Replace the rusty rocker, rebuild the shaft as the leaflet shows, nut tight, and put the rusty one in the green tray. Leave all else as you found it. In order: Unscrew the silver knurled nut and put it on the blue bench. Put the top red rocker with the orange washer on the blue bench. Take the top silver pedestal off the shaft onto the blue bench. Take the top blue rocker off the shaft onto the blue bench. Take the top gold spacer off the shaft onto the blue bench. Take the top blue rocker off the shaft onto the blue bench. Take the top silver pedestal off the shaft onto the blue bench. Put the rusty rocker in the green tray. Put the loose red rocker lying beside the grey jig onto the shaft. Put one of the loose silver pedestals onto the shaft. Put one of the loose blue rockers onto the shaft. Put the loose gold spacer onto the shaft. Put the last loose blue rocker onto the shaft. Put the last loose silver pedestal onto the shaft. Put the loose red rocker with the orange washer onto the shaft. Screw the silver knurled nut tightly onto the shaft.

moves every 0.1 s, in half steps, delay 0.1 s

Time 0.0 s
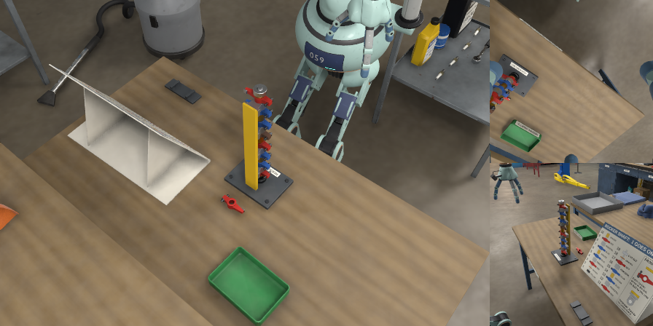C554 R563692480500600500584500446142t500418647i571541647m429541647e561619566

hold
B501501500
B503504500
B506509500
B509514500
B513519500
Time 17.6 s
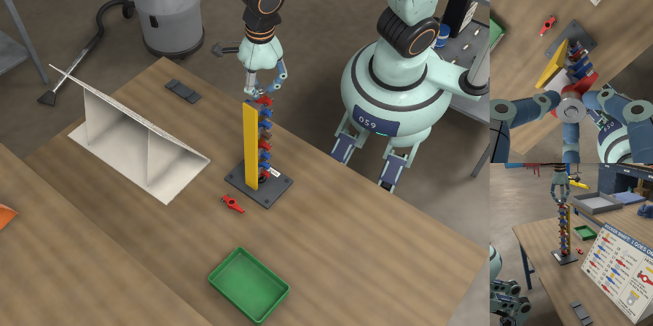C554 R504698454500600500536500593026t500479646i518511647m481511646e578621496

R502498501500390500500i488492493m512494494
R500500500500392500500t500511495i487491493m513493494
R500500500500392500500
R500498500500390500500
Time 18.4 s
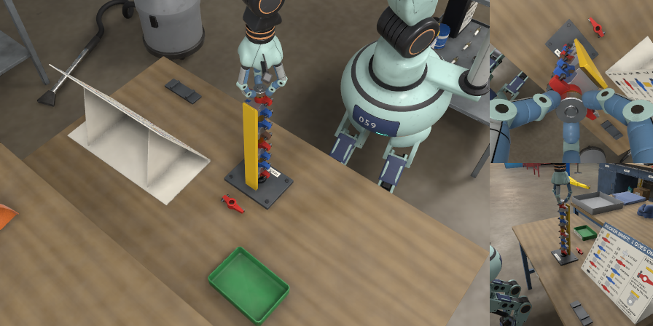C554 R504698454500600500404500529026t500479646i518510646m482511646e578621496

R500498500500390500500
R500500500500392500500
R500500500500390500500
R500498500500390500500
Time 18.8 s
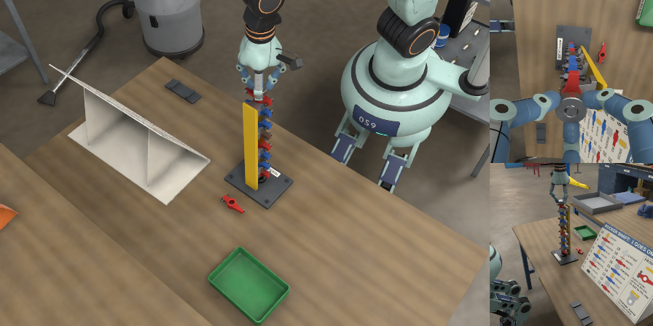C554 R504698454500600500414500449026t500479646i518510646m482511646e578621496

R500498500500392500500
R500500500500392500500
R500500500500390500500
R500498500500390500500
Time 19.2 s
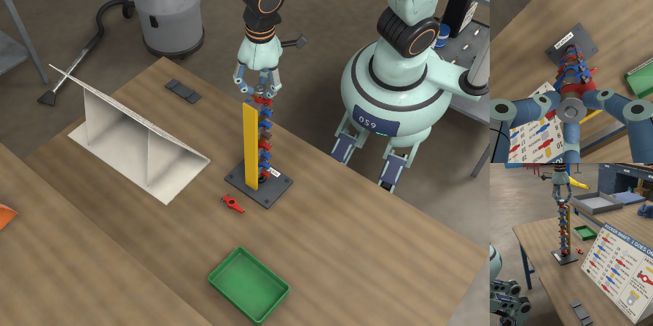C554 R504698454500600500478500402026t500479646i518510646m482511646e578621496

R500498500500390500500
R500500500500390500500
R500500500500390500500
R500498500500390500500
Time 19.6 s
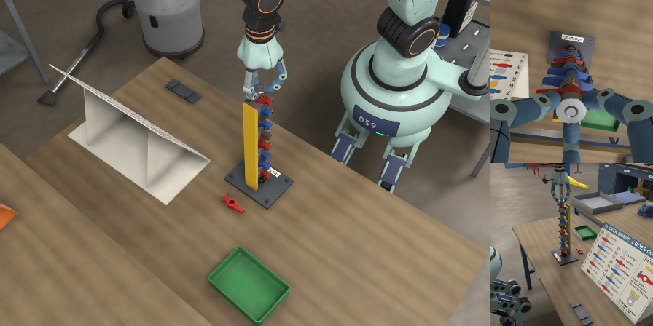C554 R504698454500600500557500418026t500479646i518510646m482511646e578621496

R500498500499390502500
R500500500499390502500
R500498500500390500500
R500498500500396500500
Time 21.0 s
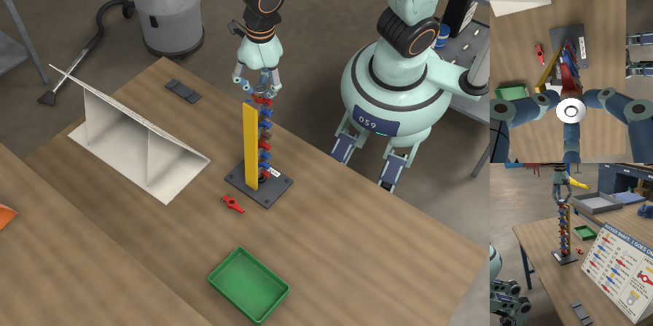C554 R504698454500600500600500510030t500477647i520511647m480512646e578621496

R500500500500610500500t500496500i505503500m496502500
R500500500500612500500
R500500500500612500500t500499500
R500500500500610500500
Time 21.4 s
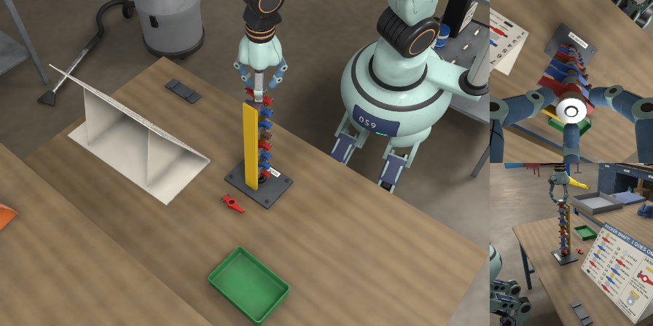C554 R504698454500600500576500435041t500472647i525515646m475514646e578621496

R500500500500610500500
R500500500500608500500
R500500500498608499500
R500500500498610499500
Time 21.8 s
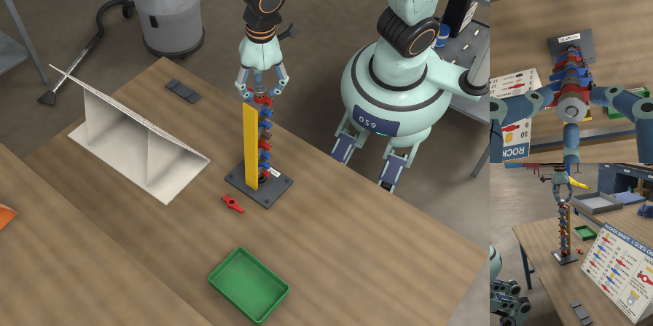C554 R504698454500600500503500400041t500471646i525515647m475514646e578621496

R500500500501608498500
R500500500501610498500
R500500500500612500500
R500500500500610500500
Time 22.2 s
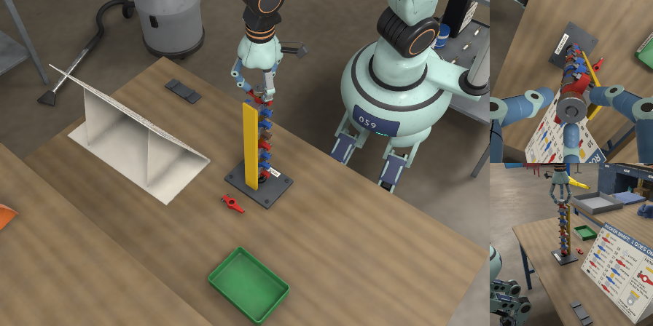C554 R504698454500600500429500430041t500471646i525515647m475514646e578621496

R500500500500608500500
R500500500500610500500
R500500500500612500500
R500500500500610500500
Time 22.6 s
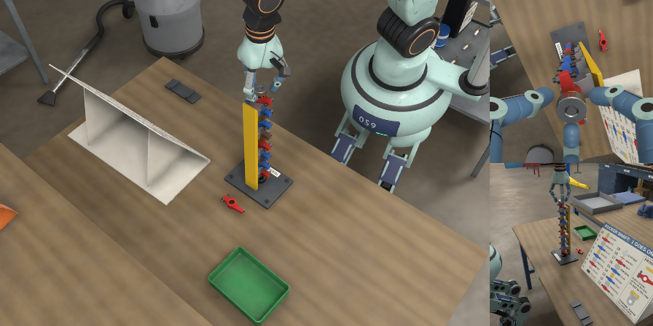C554 R504698454500600500400500506041t500471646i525515647m475514646e578621496

R500500500500608500500
R500500500500608500500
R500500500500612500500
R500500500500610500500
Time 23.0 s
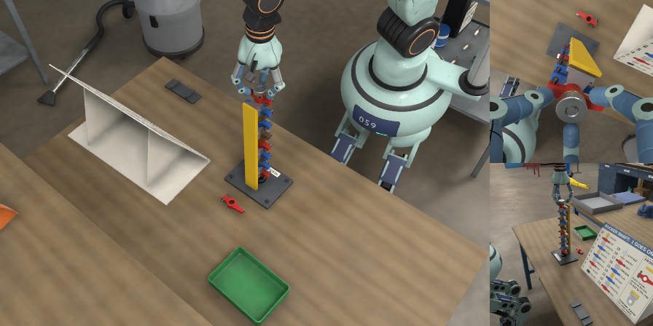C554 R504698454500600500436500577041t500471646i525515647m475514646e578621496

R500500500500610500500
R500500500500610500500
R500500500500608500500
R500500500500608500500
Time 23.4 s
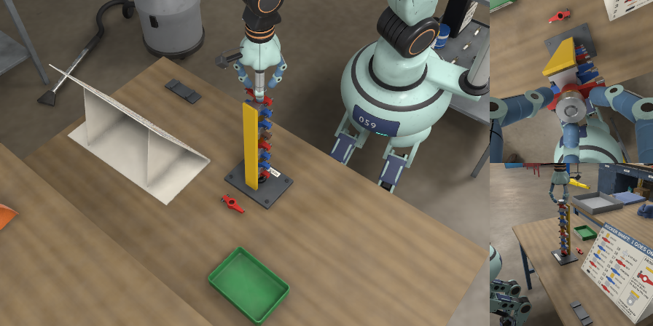C554 R504698454500600500514500599041t500471646i525515647m475514646e578621496

R500500500500602500500
R500500500502566501500
hold
R500500500500504500500
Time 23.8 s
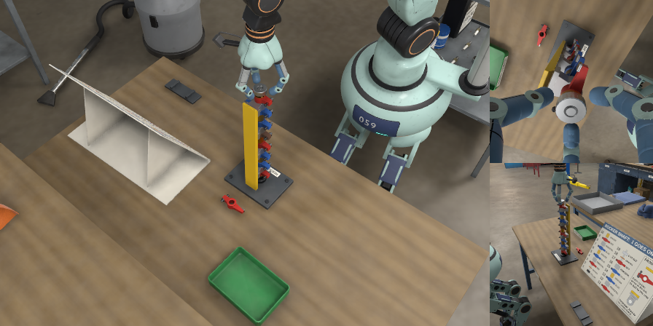C554 R504698454500600500573500568041t500471646i525515647m475514646e578621496

hold
hold
R500500500500498500500t500504500i496497500m504498500
R500500500500496500500
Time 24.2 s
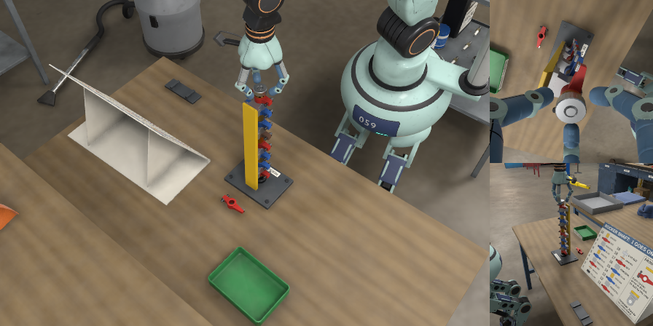C554 R504698454500600500575500567041t500471646i525515647m475514646e578621496

Rt500504500i496497500
R500500500500498500500t500504500i496498500m504498500
R500500500500498500500t500504500i496498500m504498500
R500500500500490500500t500504500i496498500
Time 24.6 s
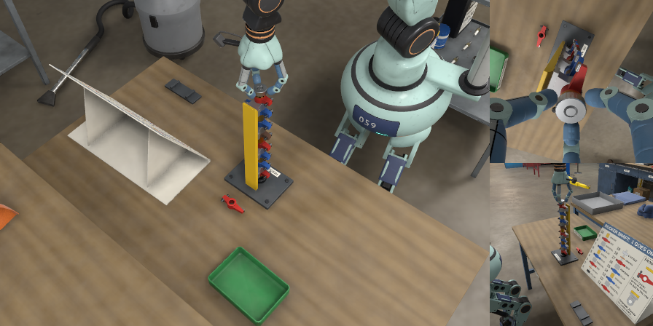C554 R504698454500600500573500568032t500476646i521512647m479512646e578621496

R500500500500452500500t500499500i496498500m499500500
R500500500500412500500t500502499i497498499m503498499
R500500500500394500500t500506497i493495496m509496496
R501500498500390500500t500511496i489491494m514493494
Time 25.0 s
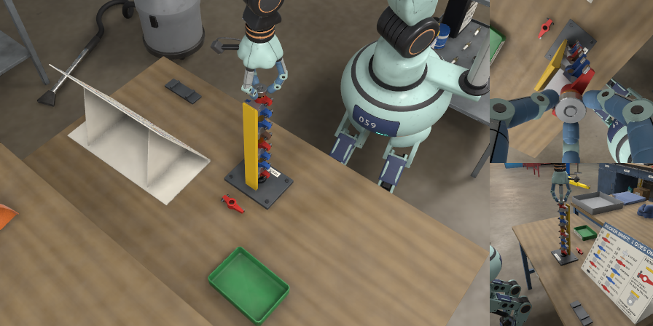C554 R504698455500600500546500589029t500476647i518512647m480511647e578621496

R501500498500390500500t500512496i488491493m514493494
R500500500500390500500t500510496m513493494
R500498500500388500500
R500498500500388500500i488490493
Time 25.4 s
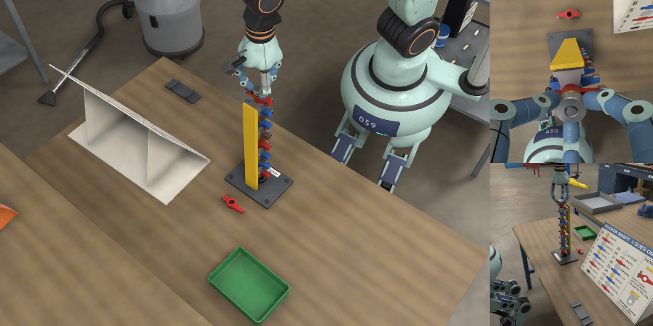C554 R504698454500600500467500594025t500479646i517511646m482510646e578621496

R500500500500392500500
R502500501500390500500
R502498501500390500500
R500498500500388500500
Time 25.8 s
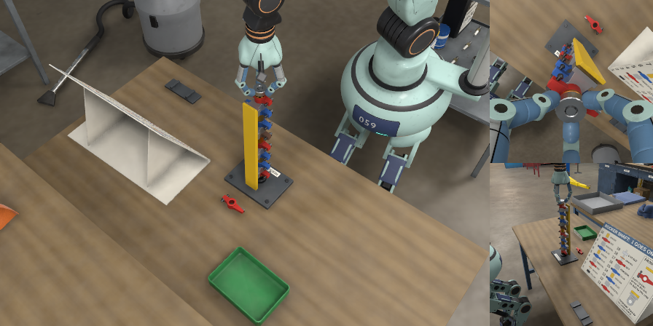C554 R504698454500600500408500540025t500479646i518511646m482510646e578621496

R500500500500390500500
R502500501500390500500
R502498501500392500500
R500498500500392500500
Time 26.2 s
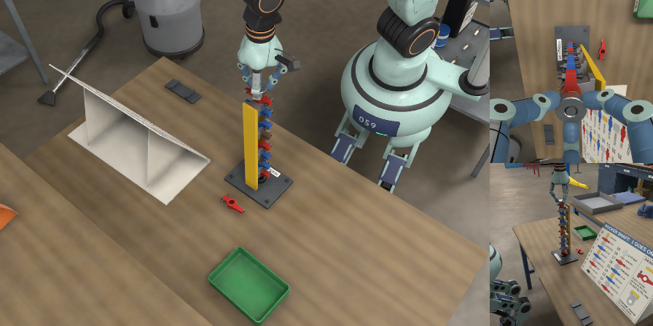C554 R504698454500600500409500458025t500479646i518511646m482510646e579621496

R500500500500390500500
R499500502500392500500
R499500502500392500500
R500500500500390500500
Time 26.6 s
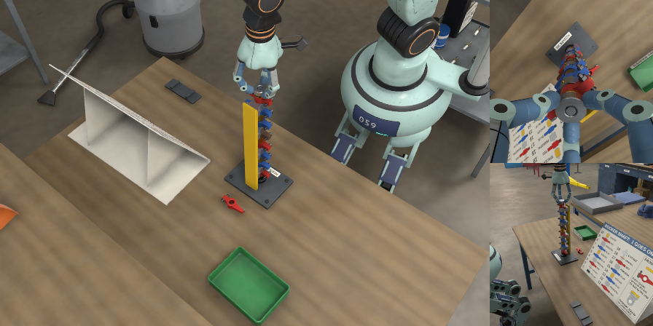C554 R504697454500600500469500405025t500479646i518511646m482510646e578621496

R500498500500388500500
R499498502500390500500
R499500502500390500500i489489493m513494494
R500500500499390502500
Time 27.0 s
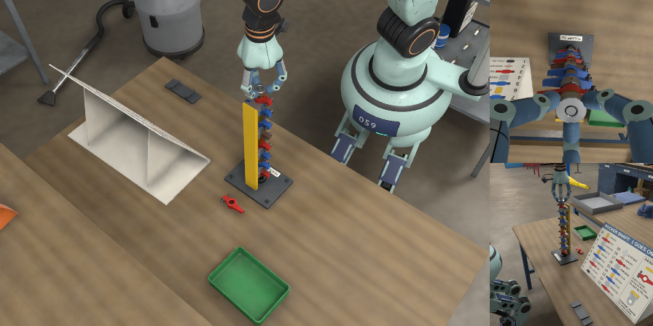C554 R504697454501600500549499413025t500479646i518511646m482510646e578621496

R500500500499392502500
R499500502500390500500
R500500500500392500500
R500500500500396500500
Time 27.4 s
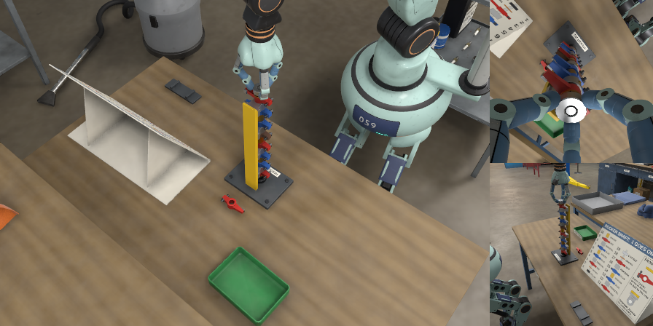C554 R504697454500600500597500475025t500479646i518510646m482511646e578621496

R499498502500434500500
hold
R500500500499496502500
hold
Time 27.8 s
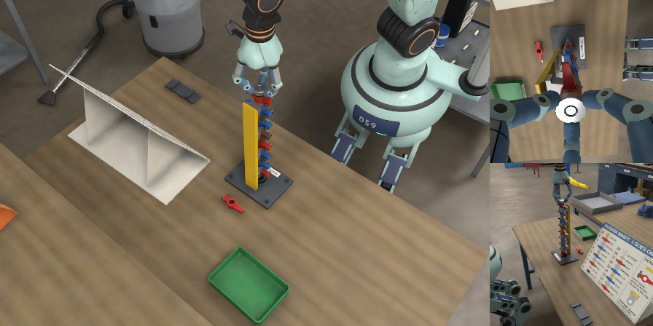C554 R504697454501600500597499525025t500479646i518510646m482511646e578621496

Rt500508497i490492495m510494496
Rt500505498i494495497m506496497
R500500500500502500500t500502499i498498499m502499499
R500500500500510500500t500499500i501500500m499501500
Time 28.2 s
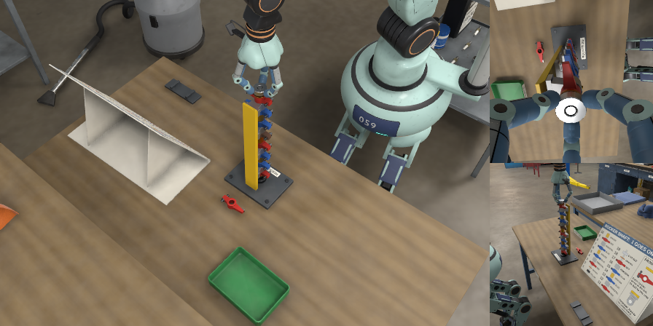C554 R504697454500600500597500525026t500478646i518510646m482511646e579621496

R500500500501548498500t500497500i503501500m498502500
R499500502501588498500t500495500i504502500m496502500
R498500499500606500500t500494500i506504500m494503500
R500500500500608500500t500496500i504504500m494502500
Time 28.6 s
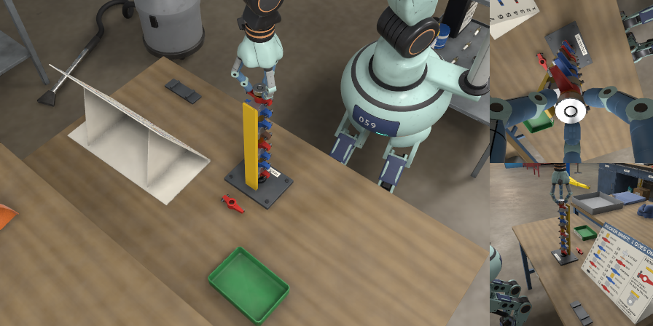C554 R504697455500600500598500480034t500474646i522511646m479513646e578621496

R500500500500610500500m497501500
R500500500500612500500
R500500500500612500500
R500500500500610500500
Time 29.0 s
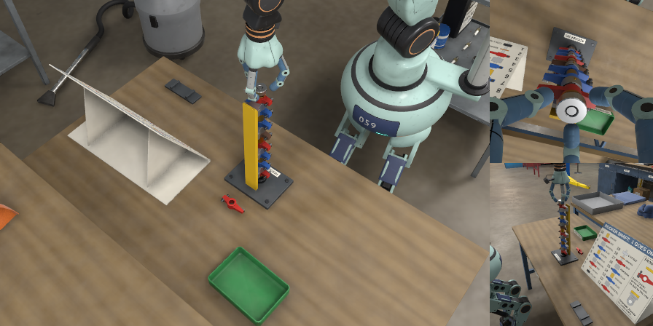C554 R504697454500600500552500415042t500471646i525515647m475515646e578621496

R500500500501610498500
R500500500501610498500
R500500500500610500500
R500500500500610500500
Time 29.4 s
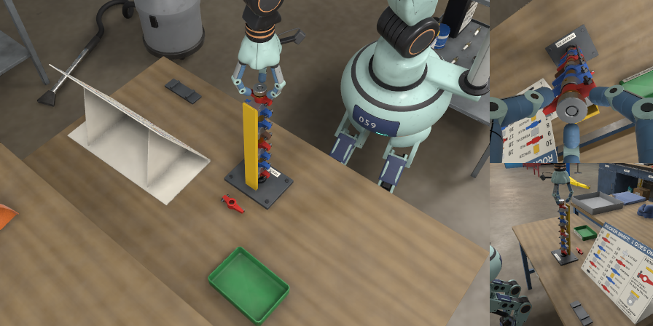C554 R504697454500600500472500404042t500471646i525515647m475515646e578621496

R500500500500610500500
R500500500500610500500
R500500500500610500500
R500500500500610500500
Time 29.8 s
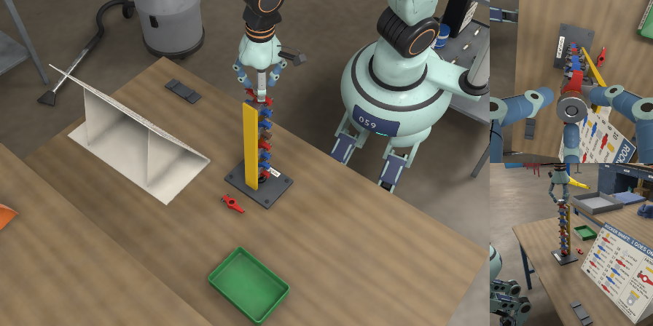C554 R504697454500600500410500456042t500471646i525515647m475515646e578621496

R500500500500608500500
R500500500500610500500
R500500500500612500500
R500500500500612500500
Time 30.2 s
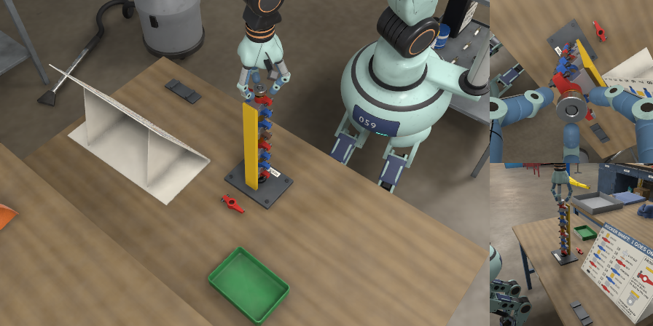C554 R504697454500600500407500536042t500471646i525515647m475515646e578621496

R500500500500608500500
R500500500500610500500
R500500500500610500500
R500500500500612500500
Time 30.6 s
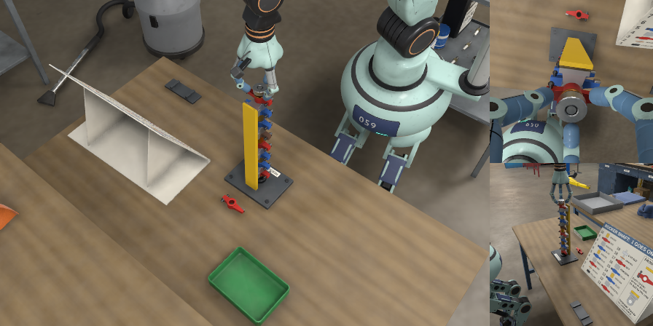C554 R504697454500600500463500593042t500471646i525515647m475515646e578621496

R500500500500610500500
R500500500500608500500
R500500500502610501500
R500500500502604501500
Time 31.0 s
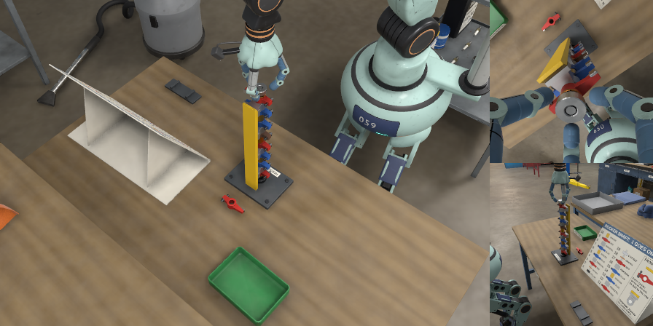C554 R504697454500600500543500590042t500471646i525515647m475515646e578621496

R500500500500564500500
R500500500500522500500
hold
hold
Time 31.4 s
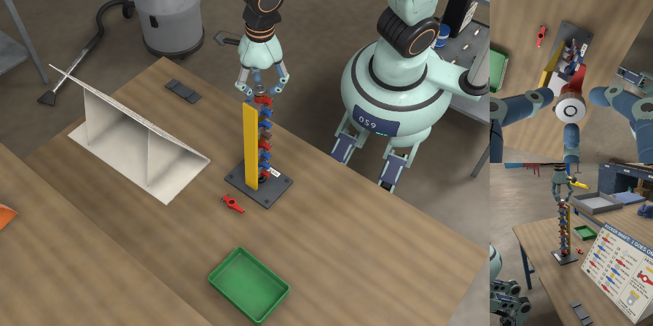C554 R504697454500600500575500567042t500471646i525515647m475515646e578621496

R500500500500498500500t500504500i496497500m504498500
hold
R500500500500498500500t500504500m504498500
R500500500500496500500t500504500i496498500m504498500
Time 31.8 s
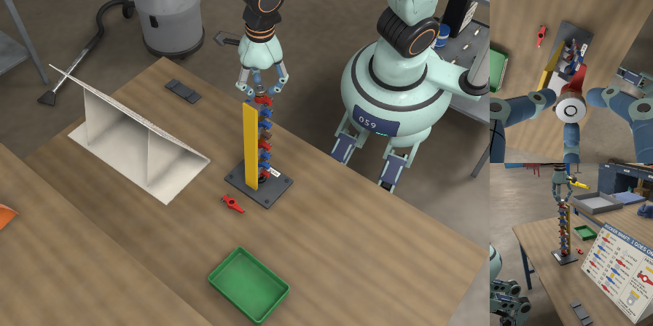C554 R504697454500600500574500567035t500474646i522513647m478513646e578621496

Rt500504500i496498500m504498500
R500500500500490500500t500504500i496498500m504498500
R500500500500454500500t500499500i496498500m504497500
R500500500500412500500t500502499i497498498m503498498
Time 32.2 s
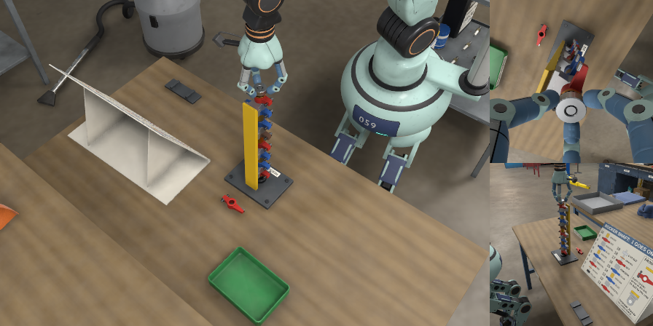C554 R504697454500600500568500573028t500478647i519511647m481511647e578621496

R500500500500394500500t500506497i492494496m508496496
R500500500500390500500t500511496i488491493m513494493
R500500500500392500500t500511496i487491493m514494494
R500498500500390500500i488491493
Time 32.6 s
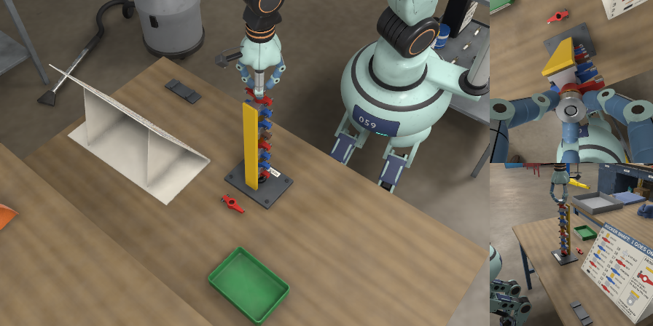C554 R504697454500600501496499600026t500478646i518511646m482510646e578621496

R500498500498390499500
R500500500498390499500
R500500500500392500500i488490493m513494494
R500498500500392500500
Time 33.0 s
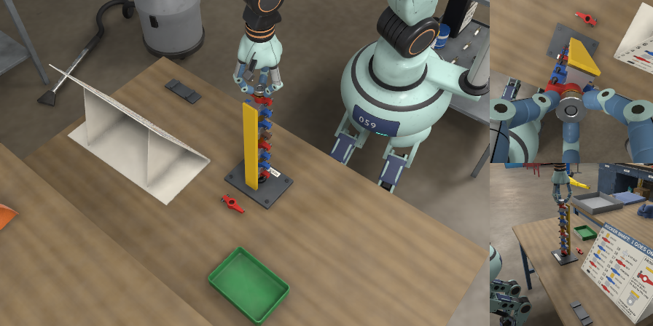C554 R504697454500600500424500565026t500479646i518511646m482510646e578621496

R500498500500390500500
R500500500500388500500
R500500500500390500500
R500498500500388500500
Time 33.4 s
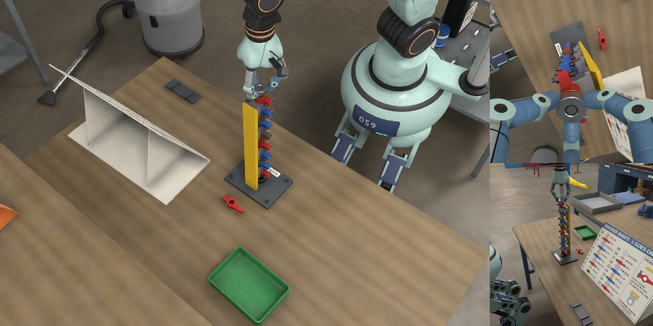C554 R504697454500600500401500489026t500479646i518511646m482510646e578621496

R500498500500390500500
R502500501500392500500
R502500501500390500500
R502498501500390500500
